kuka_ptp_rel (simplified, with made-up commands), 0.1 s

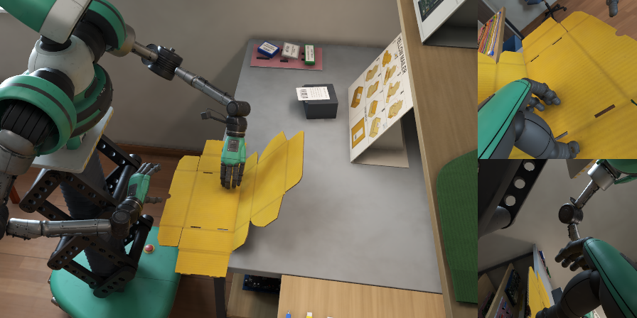R joints -32 27 -10 118 106 -61 -134, 226 -31 857, 42 70 -58, -35 71 61, 78, tips 15 -3 125, 21 90 125, 4 89 125, -13 90 122, -28 95 107. L joints 36 33 -48 86 78 -70 -58, 433 79 817, -6 0 -100, -2 100 0, 67, tips 21 -8 124, 21 -86 125, 6 -95 124, -12 -92 122, -27 -92 108. Torso joints 321. Base. Camera 646 -1051 2000, -11 71 -70, 99 15 -1

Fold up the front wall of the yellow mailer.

R: GRIP(72.4)
R: SET_thumb({thumb_x 0.0, thumb_y -6.5, thumb_z 0.3})
R: SET_middle({middle_x 0.0, middle_y 1.1, middle_z 0.1})
R: SET_little({little_x 0.1, little_y -3.0, little_z 1.9})
L: GRIP(68.0)
L: SET_thumb({thumb_x -0.3, thumb_y 1.1, thumb_z 0.0})
L: SET_index({index_x 0.1, index_y -1.2, index_z 0.0})
